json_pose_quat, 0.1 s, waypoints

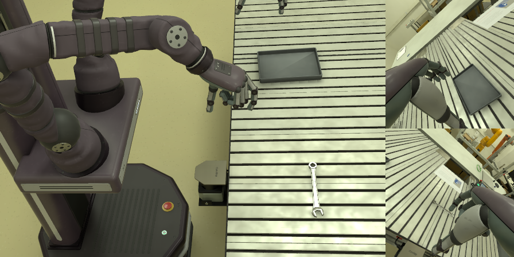R 519 -203 255, 0 0 -100, 100 0 0, 54, tips 15 -7 143, 15 90 141, 6 35 80, -9 32 71, -23 31 63. L 593 269 212, 0 0 -100, -100 0 0, 114, tips 15 24 137, 21 -109 141, 4 -109 141, -13 -110 136, -28 -111 118. Camera 589 -1045 1056, -14 69 -71, 99 8 -11
{"right": {"position": [0.519, -0.203, 0.255], "rotation": [0.002, 0.707, 0.707, 0.000], "gripper": 0.054, "thumb": [0.015, -0.007, 0.143], "index": [0.015, 0.090, 0.141], "middle": [0.006, 0.035, 0.080], "ring": [-0.009, 0.032, 0.071], "little": [-0.023, 0.031, 0.063]}, "left": {"position": [0.593, 0.269, 0.212], "rotation": [0.000, 0.707, -0.707, 0.000], "gripper": 0.114, "thumb": [0.015, 0.024, 0.137], "index": [0.021, -0.109, 0.141], "middle": [0.004, -0.109, 0.141], "ring": [-0.013, -0.110, 0.136], "little": [-0.028, -0.111, 0.118]}}

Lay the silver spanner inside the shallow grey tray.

{"right": {"position": [0.552, -0.212, 0.234], "rotation": [-0.001, 0.707, 0.707, 0.000], "gripper": 0.052, "thumb": [0.015, -0.008, 0.140], "index": [0.015, 0.083, 0.137], "middle": [0.007, 0.035, 0.080]}, "left": {"position": [0.584, 0.295, 0.218]}}
